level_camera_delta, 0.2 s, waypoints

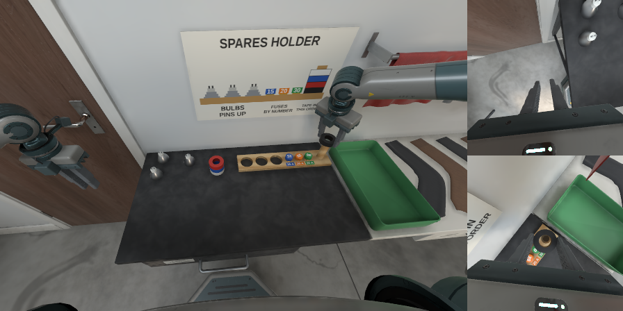R 369 491 496, 25 95 17, 57 0 -82, 59. L -472 511 304, 1 100 1, 100 -1 3, 26. Base. Head -4 50. Camera 1424, 0 77 64, 100 0 0

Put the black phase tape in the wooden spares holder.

R508506502500499500496 L500501500500501500500 B501500500 E501497
